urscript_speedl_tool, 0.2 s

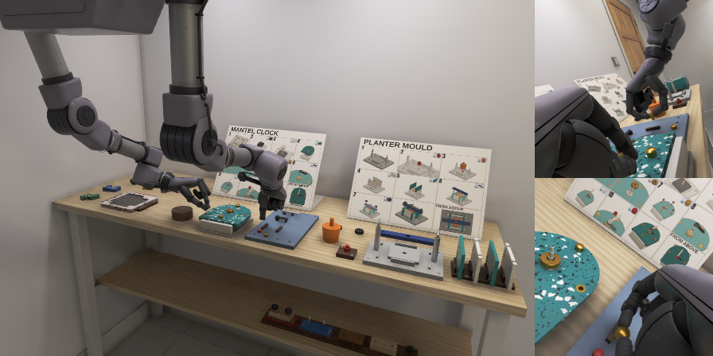R -3 455 1093, -15 99 2, 22 1 98, 1, tips 15 35 108, 22 58 109, 5 44 64, -12 43 56, -28 40 51. L -188 436 1141, 60 76 -24, -80 58 -15, 0, tips 14 -42 124, 21 -52 125, 5 -43 68, -12 -41 60, -27 -38 55. Base. Camera 511, 1 28 96, 100 -2 0

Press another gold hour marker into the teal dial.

speedl(in_tool([0.060, 0.034, -0.006, 0.08, -0.01, -0.71]), a=5) # right
rq_move(255) # right
set_thumb([0.000, 0.000, 0.000]) # right
set_index([0.000, 0.000, 0.000]) # right
set_middle([0.000, 0.000, 0.000]) # right
set_ring([-0.001, 0.001, -0.006]) # right
set_little([0.000, 0.000, 0.000]) # right
speedl(in_tool([0.008, 0.013, 0.041, 0.00, 0.02, 0.12]), a=5) # left
rq_move(255) # left
set_thumb([0.000, 0.000, 0.000]) # left
set_index([0.000, 0.000, 0.000]) # left
set_middle([0.000, 0.000, 0.000]) # left
set_ring([0.000, 0.000, 0.000]) # left
set_little([0.000, 0.000, 0.000]) # left
set_base([0.000, 0.000, 0.00])
